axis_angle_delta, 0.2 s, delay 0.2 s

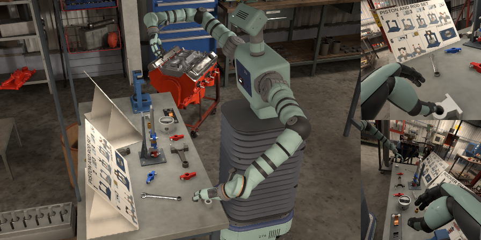R 454 -337 338, -39 27 -88, 57 82 0, 25, tips 13 20 105, 20 58 105, 6 58 106. L 450 498 61, 4 -54 -84, -100 4 -7, 44, tips 13 -11 105, 19 -68 106, 6 -68 106. Base. Camera 755 1500 1074, -18 -83 -53, -97 22 -2

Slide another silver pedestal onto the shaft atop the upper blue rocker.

right position: 0.0 0.0 0.0; gripper: 2.6; thumb: 0.0 0.0 0.0; index: 0.0 0.1 0.0
left position: -2.2 1.4 0.0; rotation: 0.00 0.94 -0.34 4.4; gripper: 4.5; thumb: 0.0 0.0 0.0; index: 0.0 0.0 0.0
base: 0.0 0.0 0.0
